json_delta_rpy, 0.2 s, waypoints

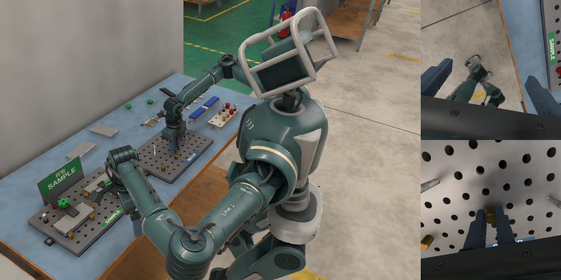R 459 -154 44, 0 -1 -100, -21 -98 1, 15. L 373 349 195, 0 0 -100, 72 -70 0, 110. Base. Camera -1 888 941, 22 -77 -60, -95 -31 5

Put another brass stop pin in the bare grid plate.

{"right": {"position": {"x": 0.0, "y": 0.0, "z": -6.0}, "rotation": {"roll": -0.3, "pitch": 0.1, "yaw": 0.1}, "grip": 0.00}, "left": {"position": {"x": -0.3, "y": 0.0, "z": -0.3}, "rotation": {"roll": -0.1, "pitch": 0.1, "yaw": -0.1}}, "base": {"forward": 0.2, "left": 0.2, "turn_left": 0.0}}
